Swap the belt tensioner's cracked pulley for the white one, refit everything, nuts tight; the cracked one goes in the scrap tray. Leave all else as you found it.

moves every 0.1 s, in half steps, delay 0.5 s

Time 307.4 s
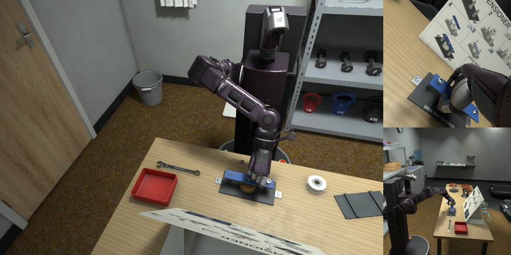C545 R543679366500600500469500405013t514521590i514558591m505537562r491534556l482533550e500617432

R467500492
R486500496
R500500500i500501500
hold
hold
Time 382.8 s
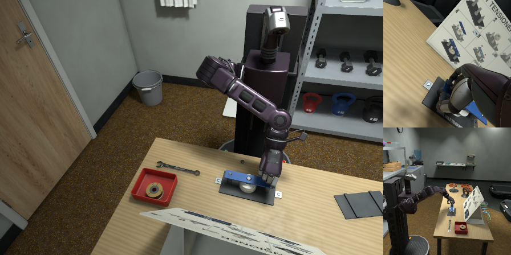C545 R549679365501600499470500405014t515521591i516558592m505537562r491534555l482533550e504617431

R548500480i500500499
R553500486
R550500502t506501500
R546500528t510501500i500500501
R519502538t509501499e500476516
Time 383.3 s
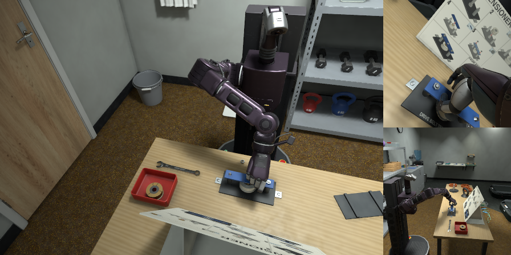C545 R541680360501600500469500405014t514521590i514557591m505537562r491534555l482533550e502620430

R480498532t502500500
R458498523
R455500517t499500500
R448504501
R443504474i497499500
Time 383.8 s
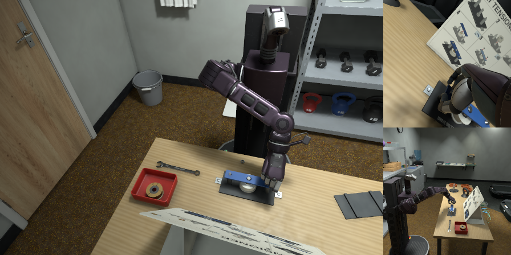C545 R551680363500600500469500405013t514521590i514558592m505537562r491534555l482533550e508618429

R453502462i496501500
R475500468i495505502
R529500483i498502500
R556500485i500501500
R553500502i500500499
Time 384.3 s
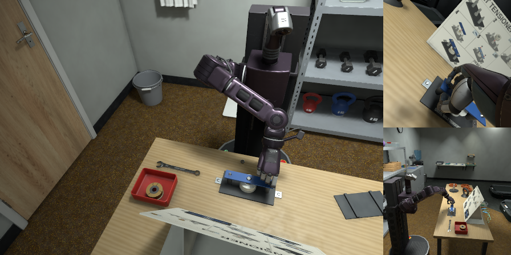C545 R547679364501600500472500404011t515521590i518553590m505537562r491534555l482533550e502618431

R548500529t510499501i500499500
R531502542t515499501
R487500532
R457498521t501500500e466486521
R453498516t499500500
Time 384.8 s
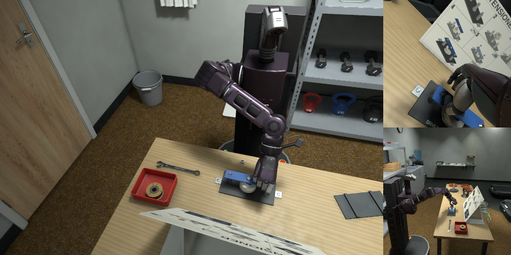C545 R545679359500600500468500405013t501522589i514558591m505537562r491534555l482533550e506620428

R448500501i499500500
R442500476i497499500
R454502465
R501500472
R546498479
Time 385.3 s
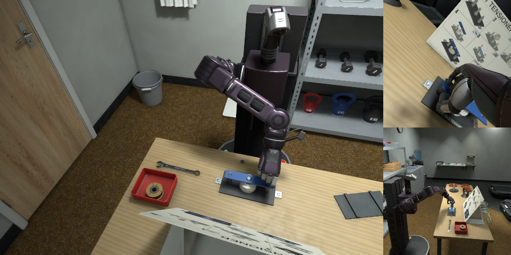C545 R548679365501600499471500404014t515521591i517558592m505537562r491534555l482533550e503616432

R556498485
R539500498
R514502520t511500500
R500502526t515500500
R494500517
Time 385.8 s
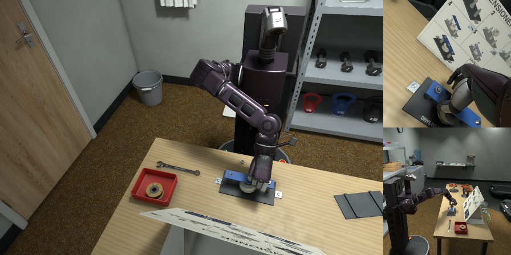C545 R543679359500600500468500405014t510521591i514558592m505537562r491534555l482533550e504620429

Rt501500500
Rt498500500
hold
hold
hold
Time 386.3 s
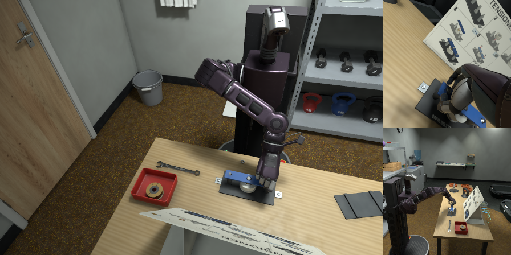C545 R546680362500600500469500405014t516521590i514558592m505537562r491534555l482533550e504619430

hold
R502492501
R500484504
R491480518
R483484539497496501500
R472496560
R466510575497496501500e451474545
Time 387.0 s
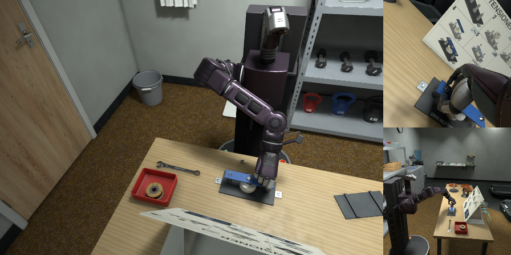C545 R545680362500600500469500405013t514521590i514558592m505537562r491534555l482533550e504618430

R462524582497496501500
R463534580
R465542572499498502500
R469544563
R479538550502498501500
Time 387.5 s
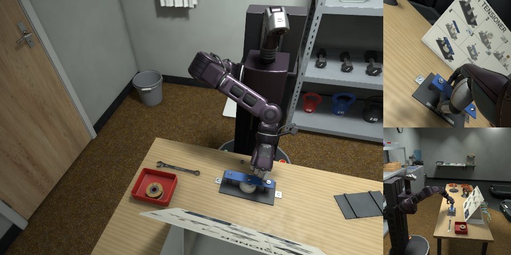C545 R541677372500600498471498404014t514521590i514558592m505537562r491534555l482533550e496613438

R485530536
R494518517
R500506504500500500500
R502500501
hold
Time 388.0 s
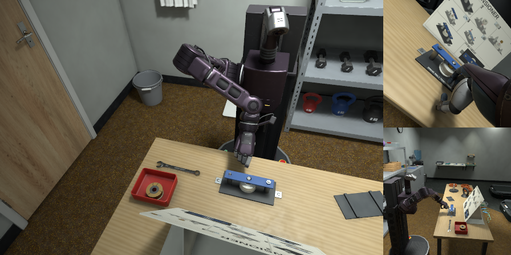C545 R532686390499600496473496404014t514521590i514558592m505537562r491534555l482533550e484613445

hold
hold
R502510501
R502520501499500502500
R502524501
R502520501
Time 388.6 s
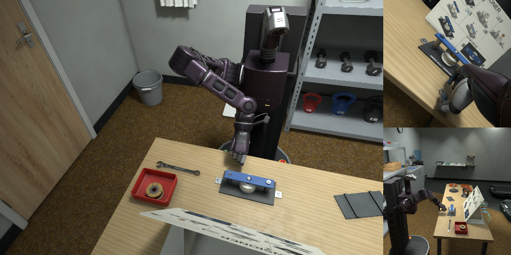C545 R530690394500600496474496404014t514521590i514558592m505537562r491534555l482533550e483615446

hold
hold
R503502499
hold
hold
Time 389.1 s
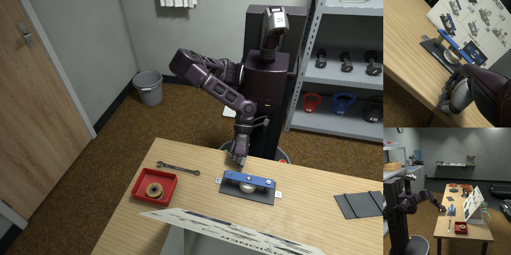C545 R530694394499600496473496404014t514521590i514558592m505537562r491534555l482533550e483617443

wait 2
Rt501504501i501495500
hold
Ri501495500
Rt500503500i500495500
Ri500495500
Rt500498500i500495500
Ri501495500
Rt501500500i500499500
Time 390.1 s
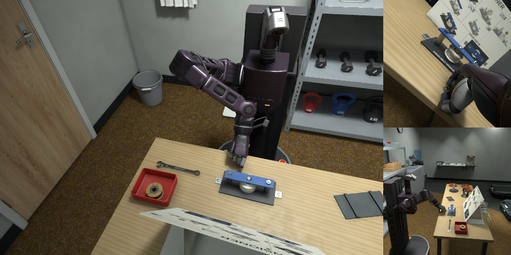C545 R530694394499600496474496404009t514523590i515554592m505537562r491534555l482533550e483617443

Rt500504499i500498499m500500499r500500499l500501499
Rt500506498i500498498m500500497r500500497l501500498
hold
Rt501505499i501496498m500500497l501500498
R502494501i501495498m500500497r500500498l501500498e505490503
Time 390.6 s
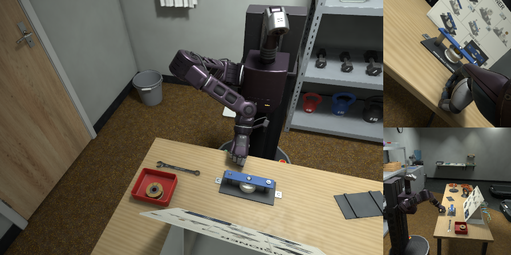C545 R530694394499600496473495404006t514524590i516547592m505537562r491534555l482533550e483617443

R502486501r500500498
R499470497m500500497r500500498l500500498
R496452491
R491442480500502500500t500505498m500500498r500500498l500500498
R484446469502504501500m500500498r500500498
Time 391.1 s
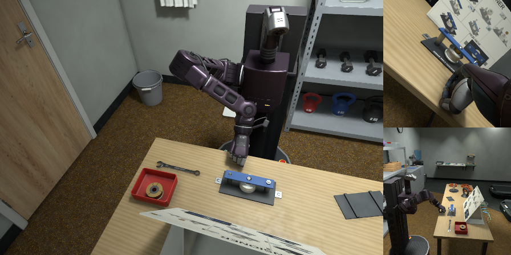C545 R530694394499600496474496404003t514526590i515548591m505537559r491534553l483533547e483617443

R475456457
R470468449499502502500
R466478444499504502500m500501499r500501499l500501499
R466486444e499510490
R468490445e500510488
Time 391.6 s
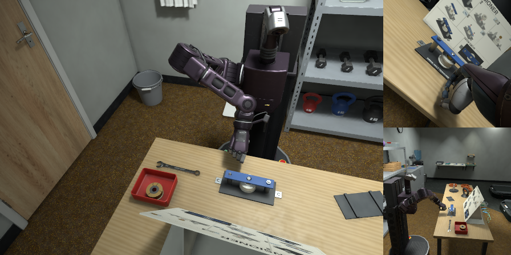C545 R528684391499600496473496404003t515526590i516548592m505537555r492534550l482533545e483612449

R472494450498502499500e501512487
R480496464r500501499l500501499
R492496483
hold
hold
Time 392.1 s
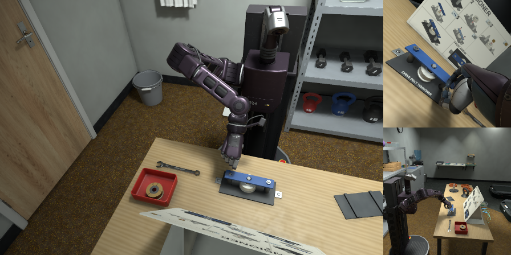C545 R519677377498600497470496405004t514526590i516548592m505538553r492534548l482534543e481614447

hold
hold
hold
hold
hold
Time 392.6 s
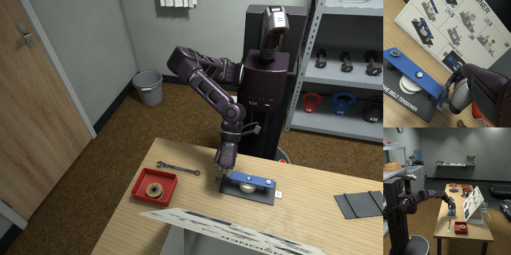C545 R515676371499600496469496405004t514526590i516548592m505538553r492535547l482535543e481615446

hold
R504500500
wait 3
R503500502497500501500
R505504503496500500500
R503508502496500500500
R502512501
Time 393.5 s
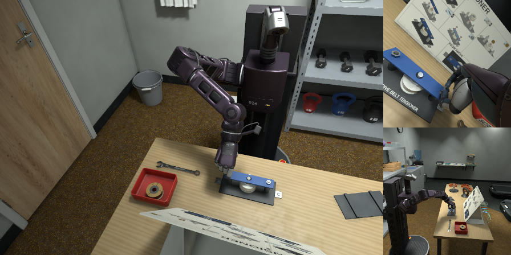C545 R516677371499600496469496405004t514526590i516548592m505538553r492535547l482535543e481615446

R502508501
hold
hold
hold
hold
hold
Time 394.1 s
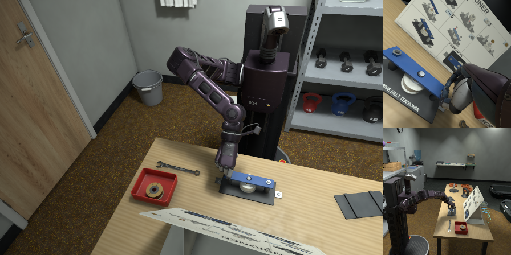C545 R516678371499600493469493405004t514526590i516548592m505538553r492535547l482535543e481616446

hold
Rt501502499i501497499
Rt501500500i500499500
Rt500498500i500502500
Rt499495500i499504499
Rt499492501i499510499m500499502r500500501l500500501
Rt500495500m500500505r500498503l500499504
Rt500499500i499505500m500500505r500499505
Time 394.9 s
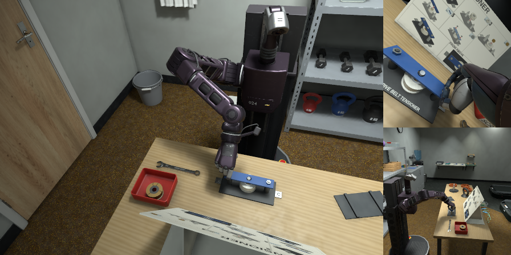C545 R516679371499600493469493405004t514526590i516548592m505538553r492535547l482535543e481616446

Rm500500505
R489500498504500500500m500500504r500500502l501498503
R469498493510502499500m500499504r500500502l501499503
R474498489513502498500l500500503
R507500488r500500502l500500501
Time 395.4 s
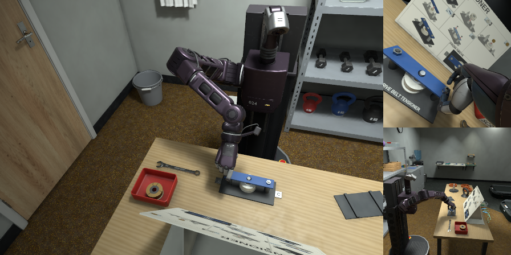C545 R516679371499600493469493405016t514519590i514558591m505537557r492534550l482534546e481616446

R538500488r500500502l500500501
R551498486
R549498500t507500500
R544500524t510502499
R513502541
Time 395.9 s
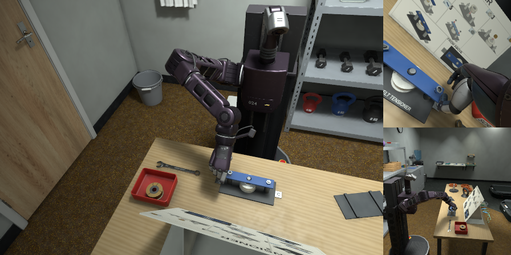C545 R512679369500600500469500405014t514521590i514558591m505536562r492534554l482533549e480617445

R478498536t500501500e478490529
R460498523
R456500515t499500500
R447502503
R457502478i499495499
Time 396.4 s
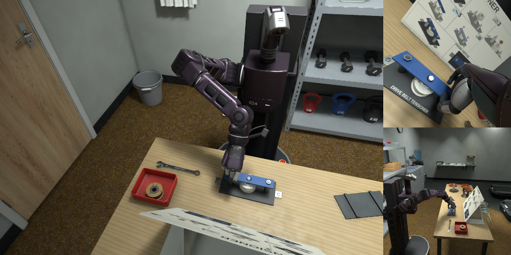C545 R521679373499600500469500405013t515521590i514558591m505536562r492534555l482533550e484615444

R492500460
R528500466
R545498480i500501500
R548498487i500501500
R549498500t507501501
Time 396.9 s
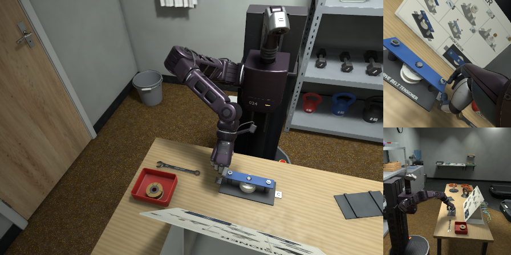C545 R510679374500600500469500405013t514521590i514558591m505536562r492534555l482533550e478617448

R545500525t510502500e516482505
R514502539t505501499e495482523
R478498536t501500500e476492528
R460498523t499500500
R456500515
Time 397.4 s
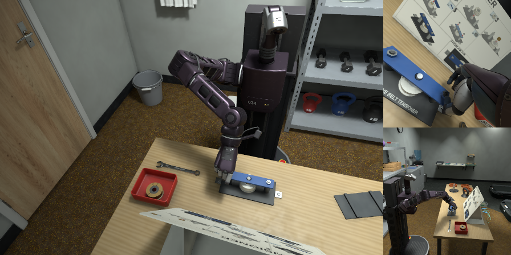C545 R519678369500600500469500405014t511520591i514558591m505536562r492534555l482533550e484617442

R450502502t499500500i499498500
R460500478i499495499
R492500460
R525500466
R545500480
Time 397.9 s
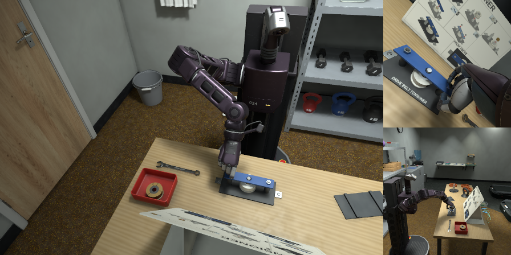C545 R516679375499600500469500405015t514521591i515562592m505536562r492534555l482533550e480615448

R548498487
R548498501t507501500i500501500
R541500525t509503499e515482507
R513502541t503502499e495480523
R479498534t500501500
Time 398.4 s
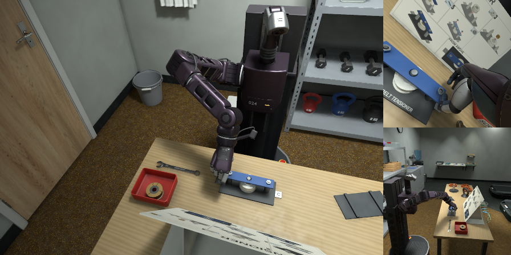C545 R514679369499600501468500405014t508520590i514557591m505536562r492534555l482533550e482617444

R460498523t499500500
R456500515
R450502502i499497500
R462500477i499495499
R495500459
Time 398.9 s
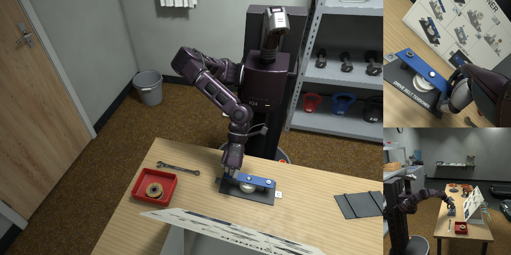C545 R519679374500600500469500405013t515522590i514558591m505536562r492534555l482533550e483614445

R525500466i499500500
R545498480i500501500
R548498487
R551500501t507500500
R545500525t512501500e514482504
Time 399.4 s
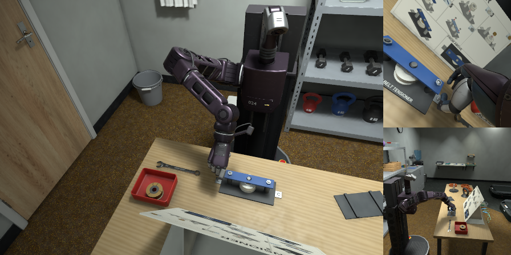C545 R511679371500600500469500405013t514521590i514557591m505536562r492534555l482533550e479617446

R516502538e496480521
R479498534t501501500
R459498522t499500500
R455500517
R449502504
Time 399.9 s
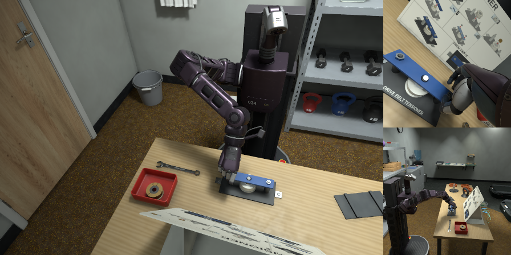C545 R521679370499600500469500405014t514521591i514558591m505536562r492534555l482533550e485616442

R460500478t499500500i499495499
R493498458
R526500465i500499500
R545500480
R548500487
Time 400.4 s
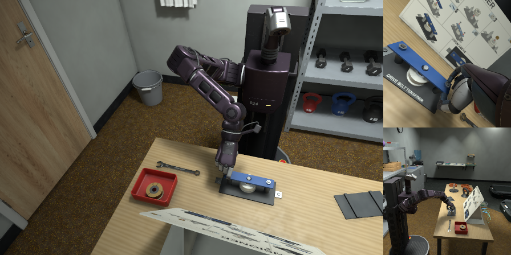C545 R513679375500600500469500405014t515521591i514559592m505536562r492534555l482533550e479616449

R548500501t507501500
R544502524e513482506
R511502540t504501499e494480522
R478498536t501500500
R460498523
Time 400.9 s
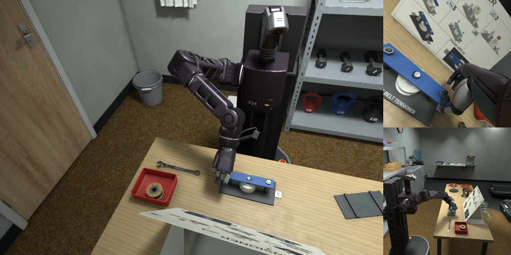C545 R516679369500600500468500405014t505520591i514557591m505536562r492534555l482533550e483617443

R456500515t499500500
R448502501
R447504479i497497500
R485500463
R525500466
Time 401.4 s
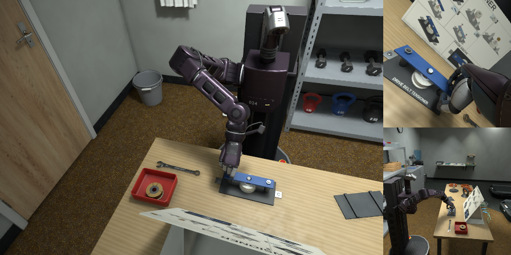C545 R519679375500600499470499405013t515521591i516558591m505536562r492534555l482533550e482615446

R546498479
R548500487
R550500502t507500501
R547500526t512501500e516482505
R519502538t509502499e498480522
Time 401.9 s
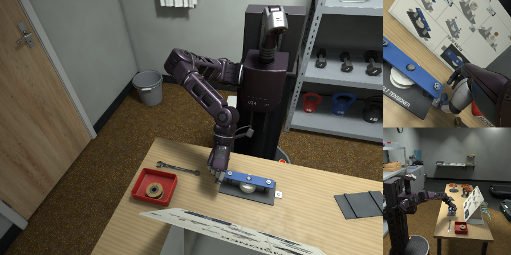C545 R512679370500600500469500405013t513521590i514558592m505536562r492534555l482533550e481617445

R479498534t502501500
R458498523t499500500
R455500517
R459502505i499500500
R477502488i498499499
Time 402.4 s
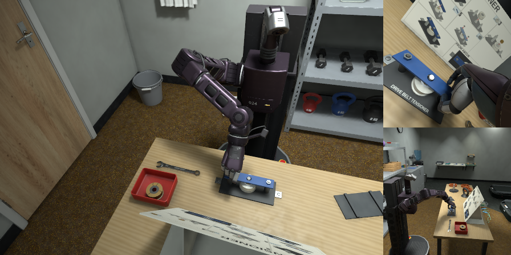C545 R521680372499600500469500405013t515521590i514558592m505536562r492534555l482533550e485615444

R503500480
R518498483i499498499
hold
Ri500500501
hold
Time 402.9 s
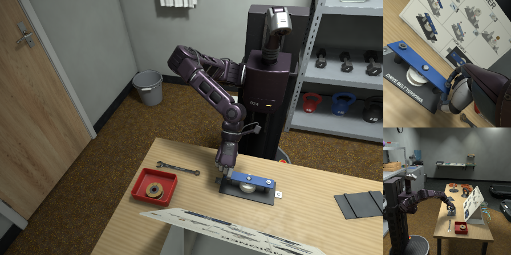C545 R514680374500600500469500405014t514521590i515559592m505536562r492534555l482533550e480616447

hold
hold
R480500495i500500499
R463500487
R488500485
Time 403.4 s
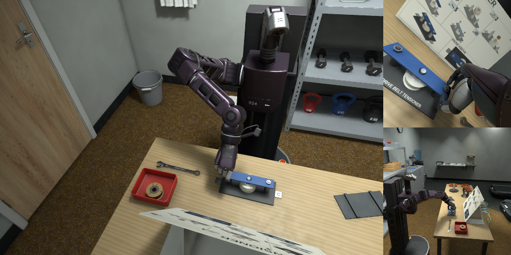C545 R516680372500600500468500405013t514521590i514558592m505536562r492534555l482533550e482616445

R527498486
R548498487
R551498489
R548500513e522484495
R530502535t508502499e505478515
R494500541t502501499
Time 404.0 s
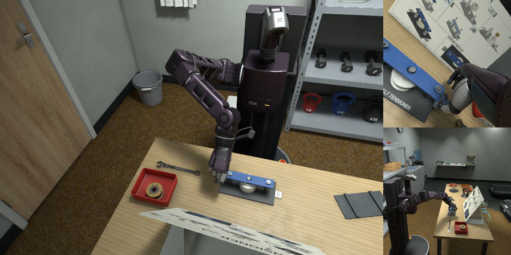C545 R512680370500600500468500405013t514521590i514558591m505536562r492534555l482533550e481617444

R466498529
R456500518t499500500
R451502512
R447502491
R469500467i499496500
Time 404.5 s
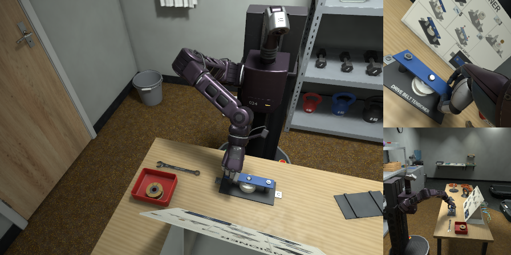C545 R521680373499600500469500405013t515521590i514558591m505536562r492534555l482533550e484614444

R509500459
R540500473
R549498485
R549498493e533490480
R550498514i500501500e524484496
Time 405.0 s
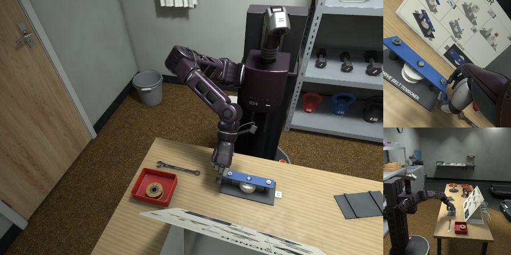C545 R510679374500600500469500405013t515521590i514558591m505536562r492534555l482533550e479617447

R543498538e506480513
R508500540t513501500
R467498527t503500500
R451500519t499500500
R451502512t498500500i499500500
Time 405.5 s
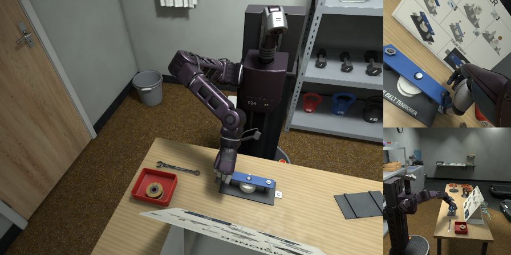C545 R516680369499600500468500405013t500521589i514557592m505536562r492534555l482533550e485616442

R448502489i498500500
R447502468
R467502466i496501500
R525500475
R555498482
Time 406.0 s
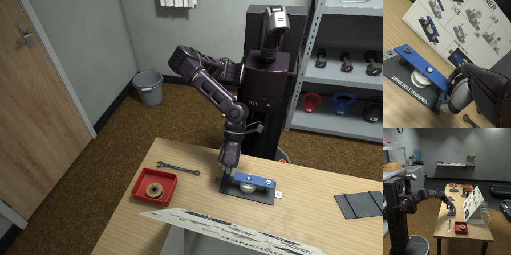C545 R518679375500600500471500404013t515521590i517558592m505536562r492534555l482533550e480615447

R548498490e533492480
R525500508
R506500525t514499500
R500500523t515499500
Rt504500500
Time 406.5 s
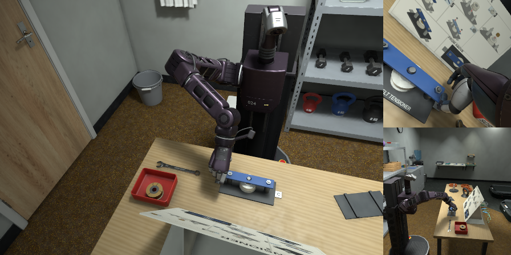C545 R513680369499600501468500405013t510521590i514558591m505536562r492534555l482533550e482617443

Rt499500500
hold
hold
R478498494
R462498489
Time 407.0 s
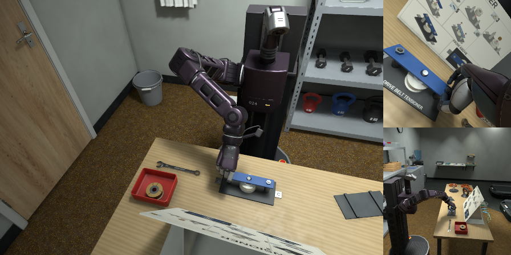C545 R517680372500600500469500405014t516521590i514558591m505536562r492534555l482533550e482616445

R485500486
R526500485
R547498484
R551498489
R550500514
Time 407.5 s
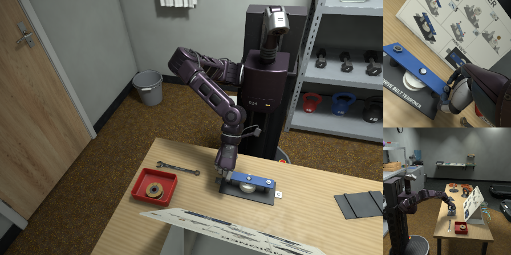C545 R513679371500600500469500405013t514521590i514558591m505536562r492534555l482533550e480617446

R543500538t515500500e508480514
R508500537t512500500e490484524
R469498528t502500500e471496529
R451500519e464504527
R451500512
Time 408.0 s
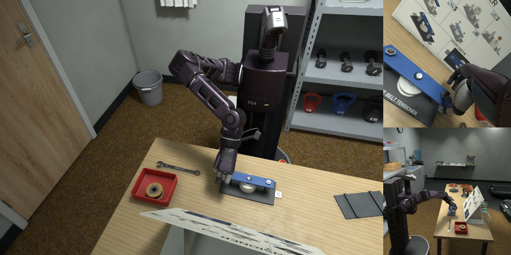C545 R516679369499600500468500405013t500521590i514558591m505536562r492534555l482533550e485616442

R445500490t499500500
R445500467t499500500
R480502467
R533500476
R555498482
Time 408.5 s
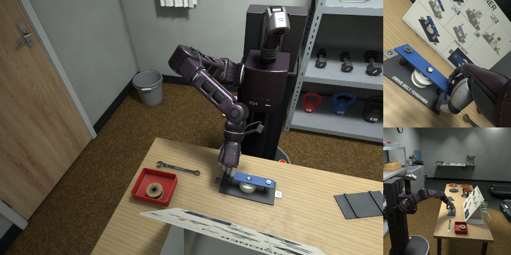C545 R519679375500600500471500404013t515521590i517558591m505536562r492534555l482533550e481615447

R553498490
R547498515
R541500537e508478514
R508500537t510500500
R469498528t503500500
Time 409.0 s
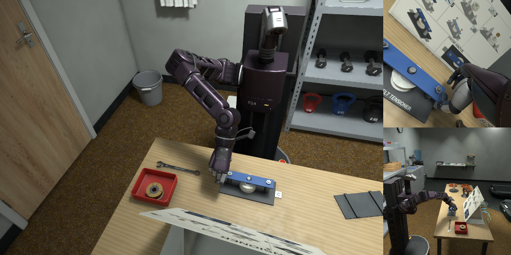C545 R513680369499600501468500405013t509521590i514558591m505536562r492534555l482533550e483617443

R452500520t501500500
R451500512t499500500
R445500490i499499500
R445502467i497499500
R483500466
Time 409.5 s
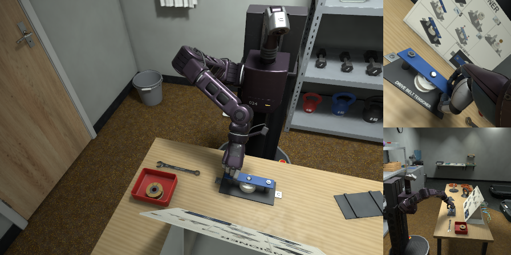C545 R520679374499600500469500405014t515521590i514558591m505536562r492534555l482533550e483614446

R535500474i499500500
R554498484
R553498490
R548500513e524484496
R541500537t514500501
